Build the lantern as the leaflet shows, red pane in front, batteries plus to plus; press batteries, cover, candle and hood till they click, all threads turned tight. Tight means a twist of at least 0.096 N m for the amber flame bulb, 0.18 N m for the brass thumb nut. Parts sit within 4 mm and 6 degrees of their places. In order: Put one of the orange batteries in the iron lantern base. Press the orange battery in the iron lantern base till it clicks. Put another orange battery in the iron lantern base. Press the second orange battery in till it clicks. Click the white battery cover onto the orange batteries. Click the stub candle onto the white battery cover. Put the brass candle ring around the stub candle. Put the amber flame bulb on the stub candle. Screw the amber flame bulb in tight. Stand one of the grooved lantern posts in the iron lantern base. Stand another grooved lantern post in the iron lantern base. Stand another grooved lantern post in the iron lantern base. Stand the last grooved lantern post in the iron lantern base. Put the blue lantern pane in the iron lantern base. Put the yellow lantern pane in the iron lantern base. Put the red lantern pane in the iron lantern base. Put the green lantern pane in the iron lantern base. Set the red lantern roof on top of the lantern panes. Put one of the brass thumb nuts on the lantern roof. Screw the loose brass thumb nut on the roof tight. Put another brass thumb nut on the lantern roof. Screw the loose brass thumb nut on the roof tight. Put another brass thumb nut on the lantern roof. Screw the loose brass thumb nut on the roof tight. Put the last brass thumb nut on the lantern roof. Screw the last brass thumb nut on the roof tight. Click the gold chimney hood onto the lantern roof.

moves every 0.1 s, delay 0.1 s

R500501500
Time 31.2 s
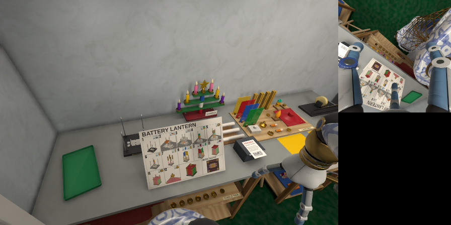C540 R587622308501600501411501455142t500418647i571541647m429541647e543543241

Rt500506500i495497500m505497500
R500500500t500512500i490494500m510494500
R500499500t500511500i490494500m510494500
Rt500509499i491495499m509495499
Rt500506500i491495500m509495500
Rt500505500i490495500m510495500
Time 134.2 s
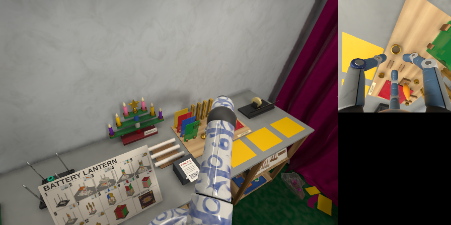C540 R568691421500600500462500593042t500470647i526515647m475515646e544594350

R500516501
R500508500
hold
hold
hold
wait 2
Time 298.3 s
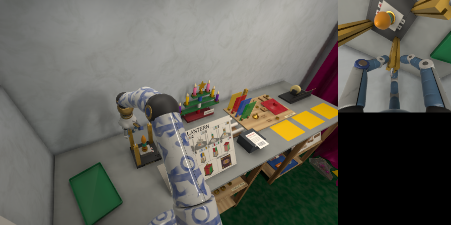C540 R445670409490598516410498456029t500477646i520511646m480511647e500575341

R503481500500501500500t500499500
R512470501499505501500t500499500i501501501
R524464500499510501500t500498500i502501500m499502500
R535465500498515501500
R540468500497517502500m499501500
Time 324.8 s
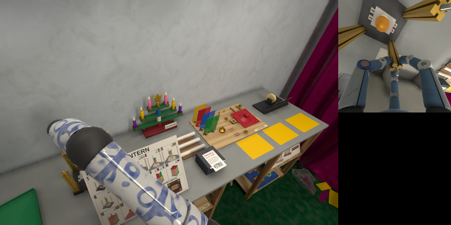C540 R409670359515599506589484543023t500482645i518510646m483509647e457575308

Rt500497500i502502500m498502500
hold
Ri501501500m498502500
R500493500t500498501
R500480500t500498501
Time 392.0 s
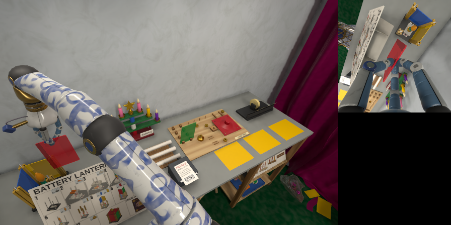C540 R389620352489599490454504589000t500490646i506504646m494504646e461573314

B502546500
B502542500
B501538500
B501533500
B501526501
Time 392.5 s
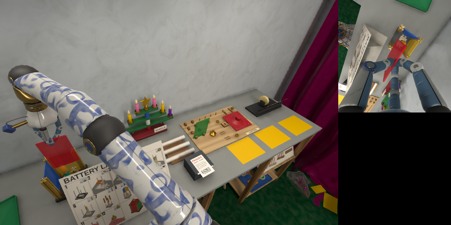C540 R389620352489599490454504589000t500490646i506504646m494504646e464573315

B501520501
B500513500
B500506500
hold
hold
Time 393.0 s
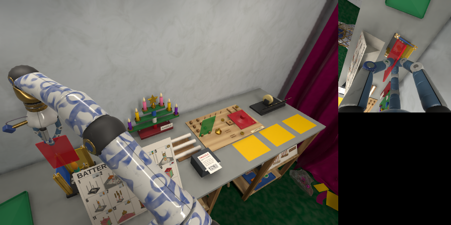C540 R389620352489599490454504589000t500490646i506504646m494504646e464573316

hold
hold
hold
R500514495501501500500
R500524491502502500500
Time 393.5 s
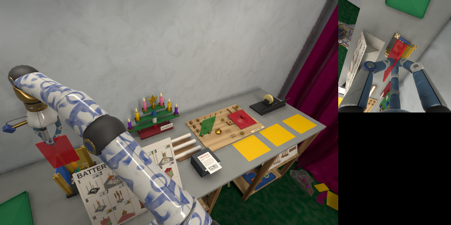C540 R389620352489599490454504589000t500490646i506504646m494504646e464573316

R501518493
R501507498
hold
hold
hold
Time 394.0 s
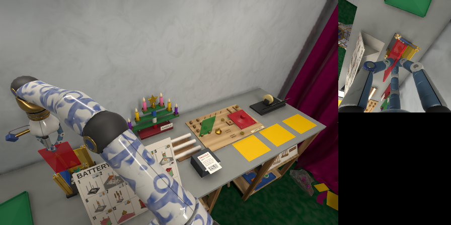C540 R389627350489599492456502590000t500490646i506504646m494504646e466569314

hold
hold
R501501499
R501502499501500501500
R502504499
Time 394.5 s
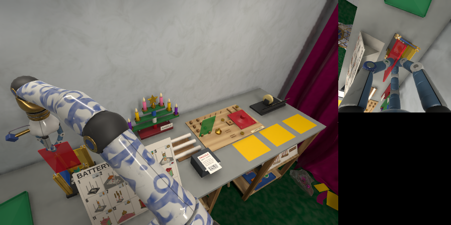C540 R389627350489599492456502590000t500490646i506504646m494504646e466569313

R502504498501500501500
R502504499
R501504499
R500505500
R500505500
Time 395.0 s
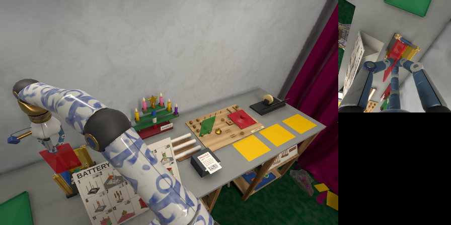C540 R390629349488599494456500590000t500490646i506504646m494504646e468566313

R501505500
R501504500
R500505500
R500506500
R500506500
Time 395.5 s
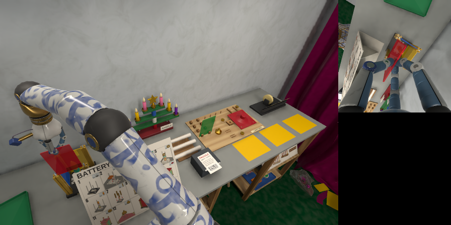C540 R390631349488599494456500590000t500490646i506504646m494504646e468566313

R500506500
R500507500
R500507500
R501505500
hold
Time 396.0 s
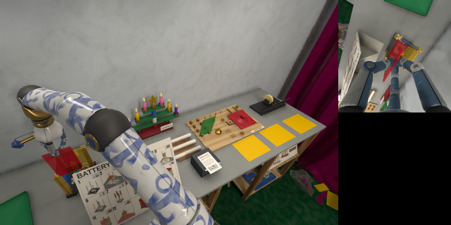C540 R389634349488599494456500590000t500490646i506504646m494504646e468567313

hold
hold
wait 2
R500506500
R500511500500501500500
R500518500
